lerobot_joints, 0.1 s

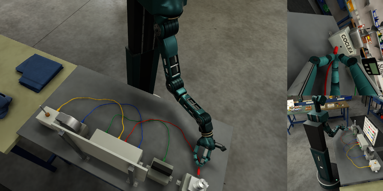R joints -1 24 71 -13 -42 98, 683 -111 48, 56 -74 -38, -57 -68 47, 0, tips 0 -8 152, 3 2 152, -7 4 152. Torso joints 696. Base. Camera 689 -523 1032, -45 31 -83, 51 86 5
{"j1.pos": -1.5, "j2.pos": 23.6, "j3.pos": 71.2, "j4.pos": -12.8, "j5.pos": -42.3, "j6.pos": 97.8, "grip.pos": 0, "thumb_x.pos": 0.0, "thumb_y.pos": -8.4, "thumb_z.pos": 152.0, "index_x.pos": 3.5, "index_y.pos": 2.0, "index_z.pos": 152.0, "middle_x.pos": -7.4, "middle_y.pos": 4.3, "middle_z.pos": 151.6, "t1.pos": 695.7, "forward.pos": 0.0, "left.pos": 0.0, "turn_left.pos": 0.0}

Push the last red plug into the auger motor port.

{"j1.pos": -1.7, "j2.pos": 24.7, "j3.pos": 69.4, "j4.pos": -16.2, "j5.pos": -41.5, "j6.pos": 101.9, "grip.pos": 3, "thumb_x.pos": 0.0, "thumb_y.pos": 5.8, "thumb_z.pos": 143.9, "index_x.pos": -13.7, "index_y.pos": -8.1, "index_z.pos": 138.9, "middle_x.pos": 8.7, "middle_y.pos": -4.8, "middle_z.pos": 140.5, "t1.pos": 695.6, "forward.pos": 0.0, "left.pos": 0.0, "turn_left.pos": 0.0}
